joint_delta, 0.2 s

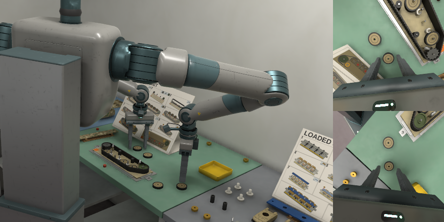R joints 77 64 -123 131 -128 62 -22, 359 -333 860, 0 0 -100, 98 19 0, 60. L joints 72 4 -107 70 -102 67 -78, 607 -45 818, 0 1 -100, -52 86 1, 61. Torso joints 845. Base. Camera -1062 -639 1658, 90 25 -35, 30 -95 8

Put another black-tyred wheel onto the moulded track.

L500499500499501501499460 B500500500
